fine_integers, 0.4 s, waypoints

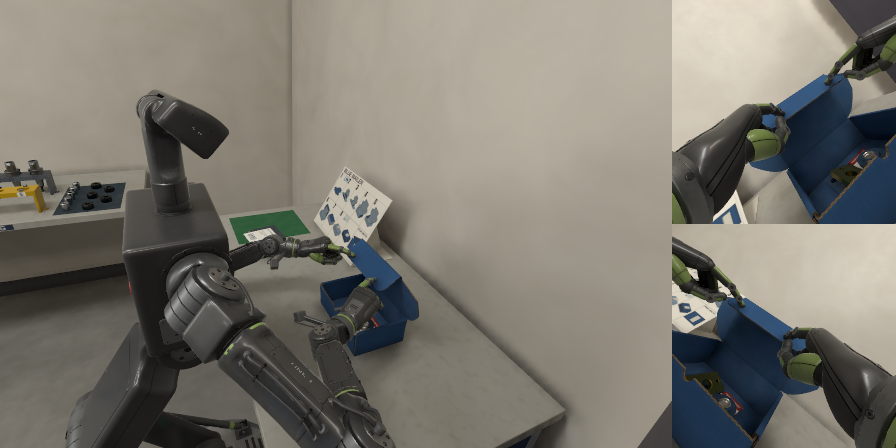R 453 -92 951, 69 36 -63, 55 29 78, 0, tips 33 78 94, 29 112 120, 6 40 64, -10 38 59, -22 38 55. L 463 102 954, 67 -41 -62, -52 33 -78, 0, tips 32 -78 94, 29 -111 121, 6 -40 64, -9 -38 59, -22 -37 54. Base. Camera 9 -707 1569, 42 79 -45, 89 -45 5
45336,-9176,95066,12893,21277,10213,0,3320,7839,9402,2904,11242,12042,553,4009,6364,-1016,3754,5876,-2219,3785,5454,46255,10242,95402,-12081,21887,-10516,0,3233,-7798,9441,2870,-11070,12074,574,-3988,6400,-950,-3802,5854,-2198,-3709,5449,0,0,0

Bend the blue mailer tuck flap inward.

45228,-9298,95211,12909,21265,10211,0,3314,7813,9471,2702,10414,12235,556,3975,6412,-1038,3758,5901,-2196,3796,5455,46194,10376,95627,-12082,21890,-10515,0,3226,-7803,9446,2866,-11020,12087,577,-3980,6398,-950,-3806,5839,-2217,-3689,5463,5,18,1
